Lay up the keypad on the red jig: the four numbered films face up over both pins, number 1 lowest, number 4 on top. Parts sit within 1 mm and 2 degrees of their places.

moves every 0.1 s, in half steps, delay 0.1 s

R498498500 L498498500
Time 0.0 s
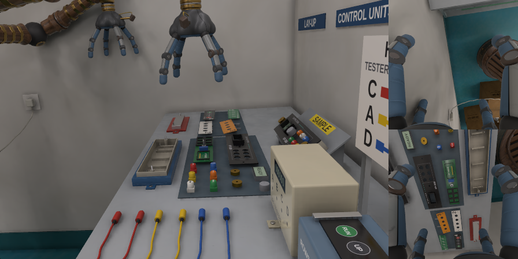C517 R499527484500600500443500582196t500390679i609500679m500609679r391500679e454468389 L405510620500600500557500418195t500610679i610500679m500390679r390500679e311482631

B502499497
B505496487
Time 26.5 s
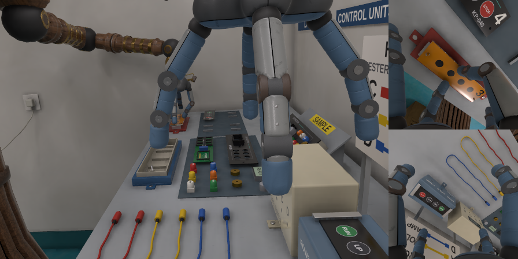C517 R517527329500600500507500600196t500390679i609500679m500609679r391500679e423468285 L476580581500600500600500496031t500525679i634500667m500474679r368500668e377493610

Lt500499499i505500496m500502498r499500499
L498496500t500509500m500492500r494500496
Lt500520500i505500496m500480500r488500491
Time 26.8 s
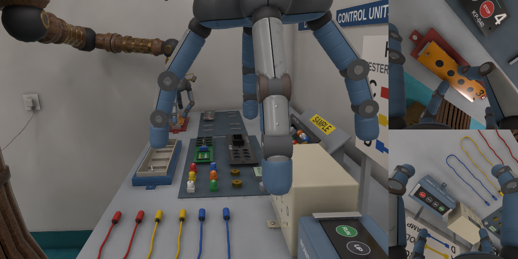C517 R517527329500600500507500600196t500390679i609500679m500609679r391500679e423468285 L476580581500600500600500495032t500526679i635500667m500474678r367500668e377493610

L498496498t500523501i505500496m500477501r488500490
L498494498t500515500i505500496
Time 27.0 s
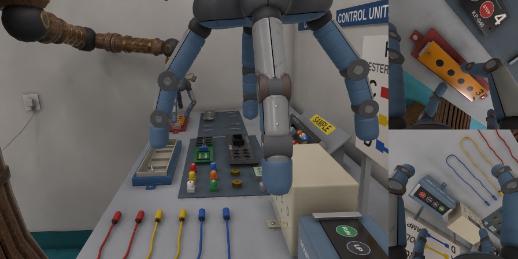C517 R517527329500600500507500600196t500390679i609500679m500609679r391500679e423468285 L476580581500600500600500496058t500540679i636500666m500462679r360500662e377493610

L498490500i505500496r496500497
L502476502i505500496
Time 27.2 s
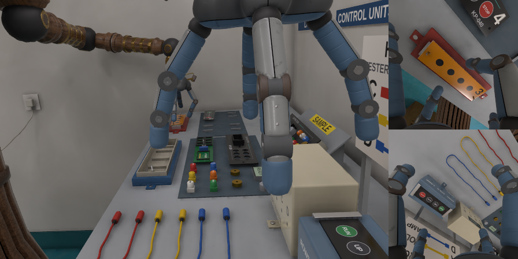C517 R517527329500600500507500600196t500390679i609500679m500609679r391500679e423468285 L476579581500600500600500496077t500549679i639500664m500452679r355500658e377493610

L506462504i505500496
L517458507500492500500i505500495
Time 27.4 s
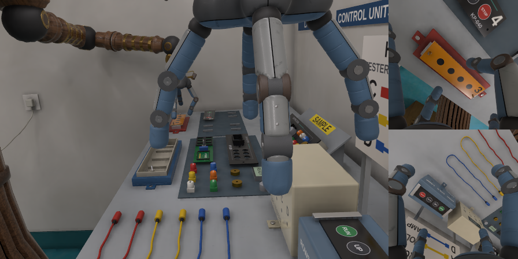C517 R517527329500600500507500600196t500390679i609500679m500609679r391500679e423468285 L477576582500600500600500495080t500550679i642500661m500451679r353500657e377492611

L525462510500478500500
L531472516500454500500i504500496e530486500
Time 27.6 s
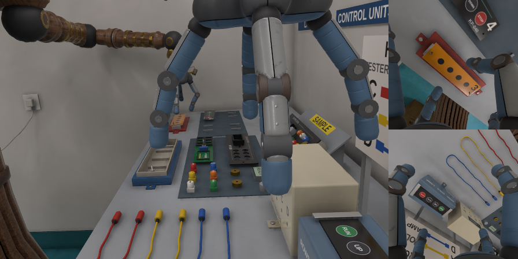C517 R517527329500600500507500600196t500390679i609500679m500609679r391500679e423468285 L479572583500600500600500500080t500550679i642500661m500451679r354500657e378490611

L533482516500434500500
L529492516500424500500
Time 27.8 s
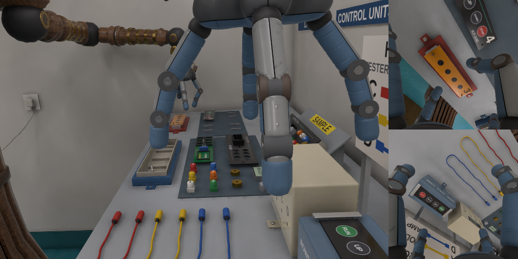C517 R517527329500600500507500600196t500390679i609500679m500609679r391500679e423469285 L484569585500600500596500529080t500550679i642500661m500451679r354500657e383488610

L527496512500420500500
L523498510502420500500e526508496
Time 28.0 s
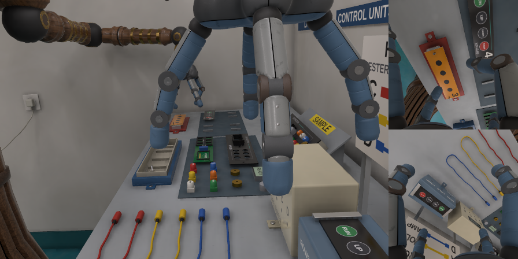C517 R517527329500600500507500600196t500390679i609500679m500609679r391500679e423469285 L486569586500600499587500550080t500550679i642500661m500451679r354500657e384489610

L521498510502420500500i505500496e524506496
L521498510502418500500e524506496
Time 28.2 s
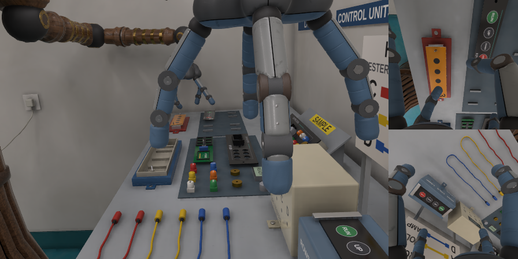C517 R517527329500600500507500600196t500390679i609500679m500609679r391500679e423468285 L489569588500600500567500575080t500550679i643500661m500451679r354500657e386490610

L521498508500418500500i503500497e522508496
L521496508500418498500
